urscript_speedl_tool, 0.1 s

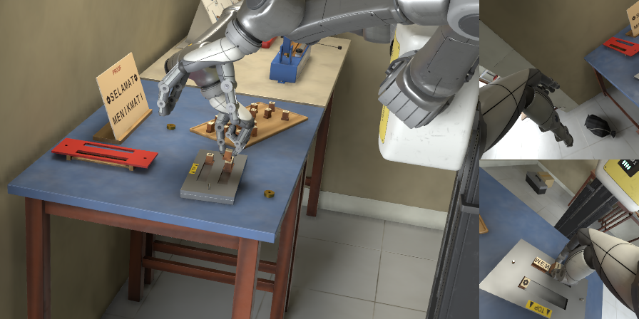R 41 740 1764, -13 99 2, 98 13 -15, 4, tips 16 35 134, 17 63 135, 7 48 68, -11 47 60. L -23 483 1315, 0 100 0, 98 0 -21, 104, tips 9 10 133, 25 -112 135, 6 -113 135, -11 -113 131. Base. Camera 815, 3 40 92, 100 -9 0

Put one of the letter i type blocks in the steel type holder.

speedl(in_tool([-0.012, -0.005, 0.001, 0.01, -0.02, -0.10]), a=5) # right
rq_move(255) # right
set_thumb([0.000, 0.009, -0.011]) # right
set_index([0.002, -0.011, -0.010]) # right
set_middle([0.000, 0.000, 0.000]) # right
set_ring([0.000, 0.000, 0.000]) # right
speedl(in_tool([0.000, 0.000, 0.000, 0.00, 0.00, 0.00]), a=5) # left
rq_move(0) # left
set_thumb([0.000, 0.000, 0.000]) # left
set_index([0.000, 0.000, 0.000]) # left
set_middle([0.000, 0.000, 0.000]) # left
set_ring([0.000, 0.000, 0.000]) # left
set_base([0.000, 0.000, 0.00])
